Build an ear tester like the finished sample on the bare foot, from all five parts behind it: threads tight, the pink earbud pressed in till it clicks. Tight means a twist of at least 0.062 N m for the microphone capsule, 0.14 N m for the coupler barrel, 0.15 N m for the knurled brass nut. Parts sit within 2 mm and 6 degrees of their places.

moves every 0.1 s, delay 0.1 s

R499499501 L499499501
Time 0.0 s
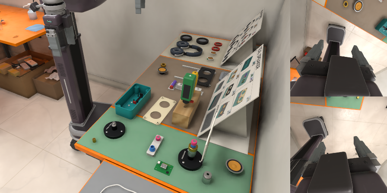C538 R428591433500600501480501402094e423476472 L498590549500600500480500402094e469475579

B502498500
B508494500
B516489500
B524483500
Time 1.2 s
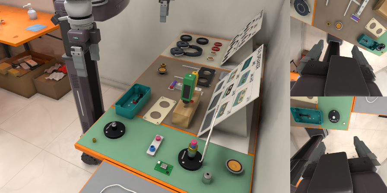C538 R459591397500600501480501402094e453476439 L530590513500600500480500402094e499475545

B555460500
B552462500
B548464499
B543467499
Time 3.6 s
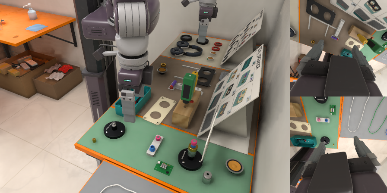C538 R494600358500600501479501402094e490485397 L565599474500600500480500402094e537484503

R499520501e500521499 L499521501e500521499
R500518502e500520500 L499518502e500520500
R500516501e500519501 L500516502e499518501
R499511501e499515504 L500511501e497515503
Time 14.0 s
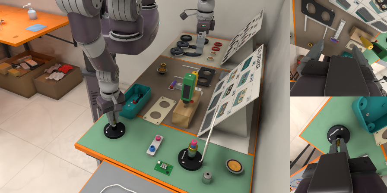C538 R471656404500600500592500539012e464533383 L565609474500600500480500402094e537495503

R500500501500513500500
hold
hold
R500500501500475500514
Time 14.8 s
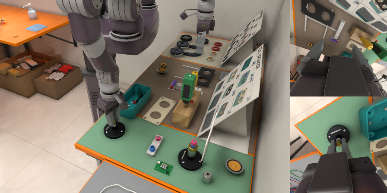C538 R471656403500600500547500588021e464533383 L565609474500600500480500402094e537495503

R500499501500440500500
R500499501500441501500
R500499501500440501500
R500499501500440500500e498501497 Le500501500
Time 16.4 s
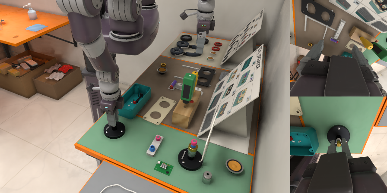C538 R471656403500600500485500401021e464533383 L565609474500600500480500402094e537495503

R500499501500443501500
R500499501500465500500
R500500501500488500500
hold
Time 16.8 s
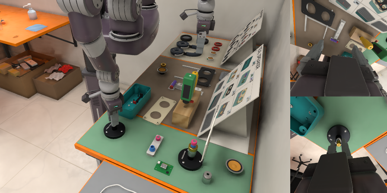C538 R471656403500600500548500412021e464533383 L565609474500600500480500402094e537495503

R500499501500500500500
hold
R500499501499504500479
R500499501499524500500
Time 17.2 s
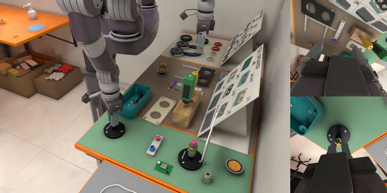C538 R471656403500600500547500412021e464532383 L565609474500600500480500402094e537495503

R500499501500546499500
R500499501500557499500
R500499501500559500500e499501496 Le500501500
R500499501500560500500
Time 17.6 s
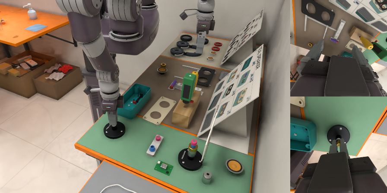C538 R471656403500600500471500404012e464533382 L565609474500600500480500402094e537495504

R500499501500560499500
R500499501500560499500
R500499501500560500500
R500500501500560500500
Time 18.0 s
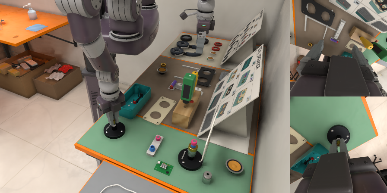C538 R471656403500600500412500453012e464533382 L565609474500600500480500402094e537495504

R500500501499560499500
R500499501499560499500
R500499501500560499500
R500499501500559499500
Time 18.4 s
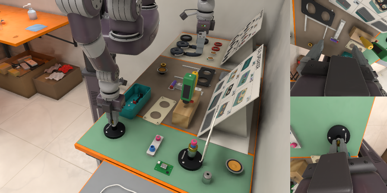C538 R471656403500600500408500540012e464533383 L565609474500600500480500402094e537495504

R500499501500560500500
R500499501500560500500
R500500501499560499500
R500499501499559499500
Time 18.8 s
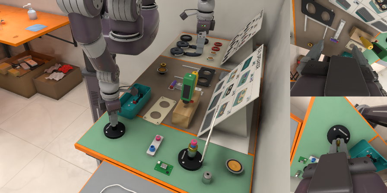C538 R471656404500600500474500597012e464533383 L565609474500600500480500402094e537495504

R500499501500559500500
R500499501500560500500
R500499501499560500500
R500499501499560500500
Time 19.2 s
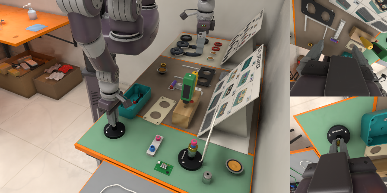C538 R471656404500600500568500574012e464533383 L565609474500600500480500402094e537495504

R500499501500556500500e499501497 Le500501500
R500499501500535500500
R500499501500513500500
hold
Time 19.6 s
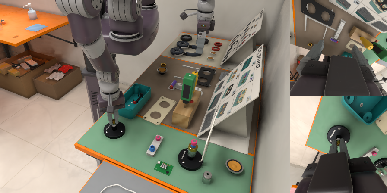C538 R471656404500600500596500529012e464533382 L565609474500600500480500402094e536495504

hold
R500499501500476500514
R500499501500451500509
R500499501500442500500
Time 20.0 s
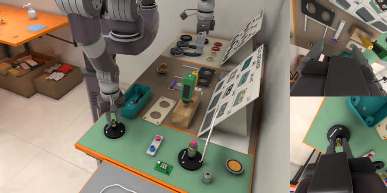C538 R471656404500600500586500551024e464533382 L565609474500600500480500402094e536495504

R500500501500441500500
R500500501500441500500
R500499500500440500500
R500499500500440501500
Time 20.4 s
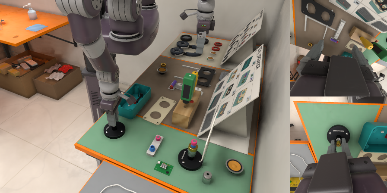C538 R471656404500600500515500599021e464533382 L565609474500600500480500402094e536495504

R500499501500441501500
R500499501500441500500
R499499501500440500500
R499499501500440500500
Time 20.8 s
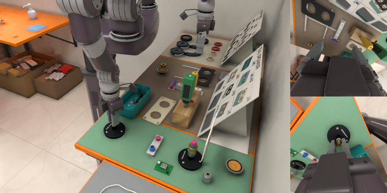C538 R471656404500600500432500573021e464533383 L565609474500600500480500402094e536495504

R500499501500440501500
R500499501500440501500
R500500501500441501500
R500500501500440501500
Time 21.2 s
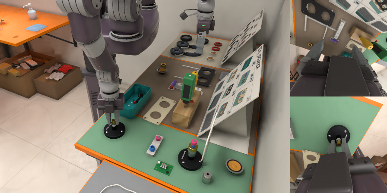C538 R470656403500600500400500493021e464533383 L565609474500600500480500402094e536495504

R500499501501439501500
R500499501501440501500
R500499501500441500500e499501497 Le500501500
R500499501500441500500
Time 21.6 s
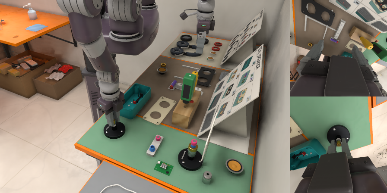C538 R471656403500600500444500417021e464533383 L565609474500600500480500402094e536495504

R500499501500440500500
R500499501500440501500
R500499501500444501500
R500499501500465500500
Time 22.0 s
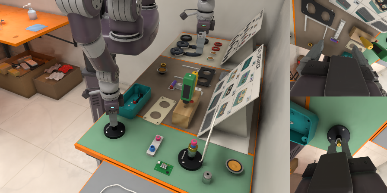C538 R471656404500600500538500407021e464533382 L565609474500600500480500402094e536495504

hold
R499500500
hold
R500499501499504500479
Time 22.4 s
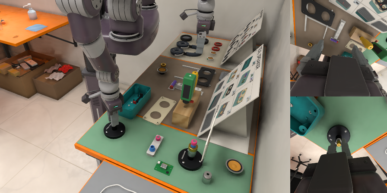C538 R470656404500600500548500412021e464533383 L565609474500600500480500402094e536495504

R500499501499524500500
R500499501500546500500
R500499501500558500500
R500499501500560499500
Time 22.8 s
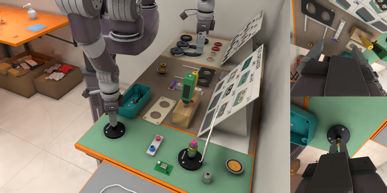C538 R470656404500600500492500400012e464533383 L565609474500600500480500402094e536495504

R500499501500559499500
R500499501500559500500
R500499501500560500500
R500499501500561499500
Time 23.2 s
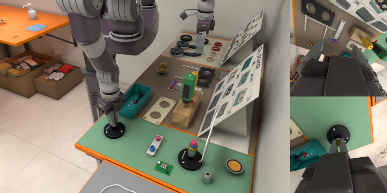C538 R470656404500600500417500444012e464533383 L565609474500600500480500402094e536495504

R500499501499560499500
R500499501500559500500
R500499501500560500500e499501496 Le500501500
R500499501499560499500
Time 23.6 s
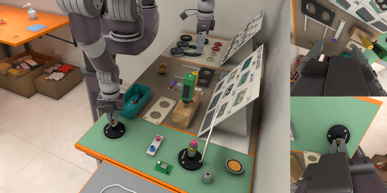C538 R471656404500600500402500518012e464533383 L565609474500600500480500402094e536495504

R500499501499560499500
R500499501500560500500
R500499501500560500500
R500499501499559499500
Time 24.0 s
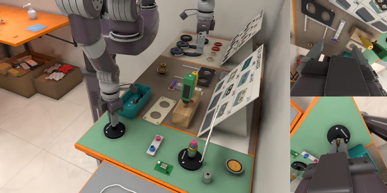C538 R471656404500600500453499589012e464533382 L565609474500600500480500402094e536495504

R499499501499560499500
R499499501500560500500
R499499501500559500500
R500499501499559500500
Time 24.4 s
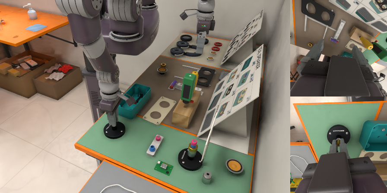C538 R471656403500600500550500587012e464533383 L565609474500600500480500402094e536495504

R500499501500560500500
R500499501500556500500
R500499501500535500500
R500499501500513500500
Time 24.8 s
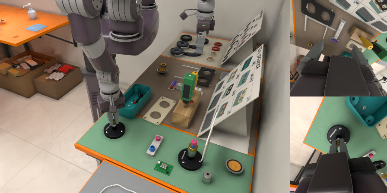C538 R471656403500600500594500533012e464533383 L565609474500600500480500402094e536495504

hold
hold
R500499501500476500515
R500499501500451500509
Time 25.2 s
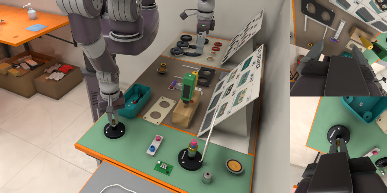C538 R471656403500600500595500533012e464533383 L565609474500600500480500402094e536495504

R500499501500442500500
R500499501500440500500
R499499501500440500500
R499500501500440500500
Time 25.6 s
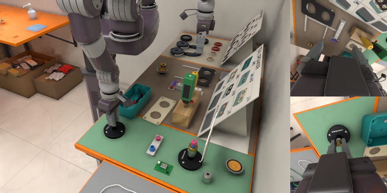C538 R470656403500600500526500597021e464533383 L565609474500600500480500402094e536495504

R500500501500440501500e499502496 Le500501500
R500499501500440501500
R500499501500440500500
R500499502500441500500
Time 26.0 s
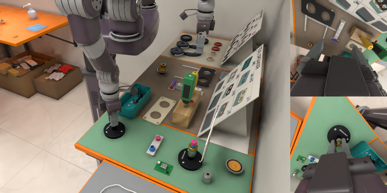C538 R470656403500600500450500586021e464533382 L565609474500600500480500402094e536495504

R500499501500441501500
R500499501500441501500
R500500501500440501500
R500500501500440501500
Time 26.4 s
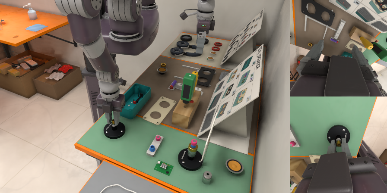C538 R470656404500600499400500503021e464533382 L565609474500600500480500402094e536495504

R500499501501441501500
R500499500501441501500
R500499500500441500500
R500499501500440500500
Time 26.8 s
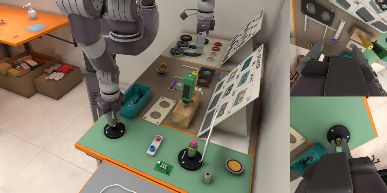C538 R471656403500600500426500432021e464533382 L565609474500600500480500402094e536495504

R499499501500440501500
R500499500500440501500
R500499500500441500500
R500499501500445500500
